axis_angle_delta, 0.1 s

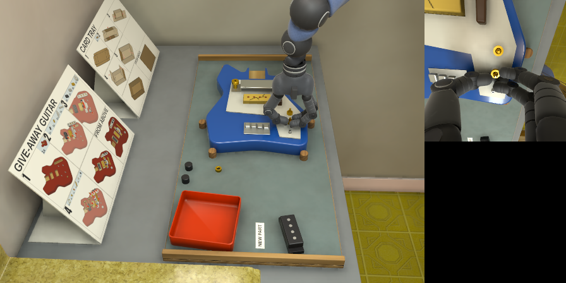R 673 -249 61, -1 0 -100, -96 -29 1, 5, tips 0 -17 159, 15 16 160, -15 7 158. Base. Camera 490 762 911, 29 -68 -67, -93 -35 -5

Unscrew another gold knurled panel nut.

position: -0.3 -0.2 0.0; rotation: 0.02 0.01 1.00 24.0; gripper: 0.0; thumb: 0.0 0.6 -0.3; index: 0.0 -0.6 -0.3; middle: 0.0 0.0 0.0
base: 0.0 0.0 0.0
